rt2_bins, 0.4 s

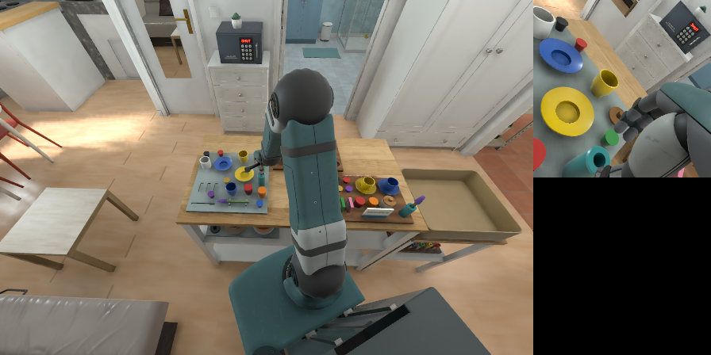R 555 -65 942, 2 0 -100, 99 -16 2, 43, tips 15 18 125, 21 76 125, 4 76 126. Base. Head -24 53. Camera 8 143 1644, 55 -24 -80, -40 -91 0

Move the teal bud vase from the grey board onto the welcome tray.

0 130 124 97 128 128 126 140 128 128 128 128 128 128 128 128 128 128 128 128 128 128
